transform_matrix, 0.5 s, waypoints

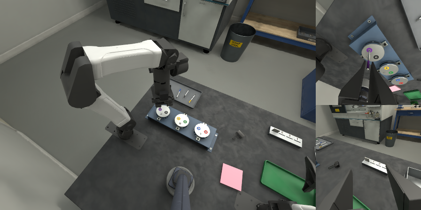R 283 -368 128, 80 53 -27, 58 -80 14, 75. L 221 211 112, -21 -16 -97, 64 -77 -1, 14. Camera -99 36 633, 48 28 -83, 51 -86 0
right matrix: 0.145 0.577 0.804 0.283 0.267 -0.805 0.530 -0.368 0.953 0.138 -0.271 0.128; gripper: 0.075
left matrix: 0.739 0.641 -0.206 0.221 0.621 -0.767 -0.159 0.211 -0.260 -0.010 -0.966 0.112; gripper: 0.014

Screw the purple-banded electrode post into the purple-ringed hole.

right matrix: 0.145 0.576 0.804 0.283 0.268 -0.806 0.529 -0.368 0.952 0.138 -0.271 0.128
left matrix: 0.084 0.996 -0.025 0.221 0.963 -0.088 -0.253 0.212 -0.255 -0.003 -0.967 0.112
